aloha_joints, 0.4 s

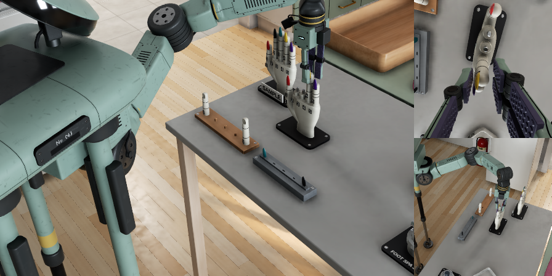R joints -15 113 83 72 69 103 -144, 752 -238 204, 0 0 -100, 99 -11 0, 26. Torso joints 591. Base. Camera -509 -884 1034, 63 51 -59, 58 -81 -7
[-0.258, 1.977, 1.451, 1.252, 1.209, 1.799, -2.517, 0.22, 0.591, 0.000, 0.000, 0.000]

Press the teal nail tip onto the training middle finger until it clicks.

[-0.310, 2.057, 1.379, 1.298, 1.189, 1.792, -2.538, 0.22, 0.591, 0.000, 0.000, 0.000]
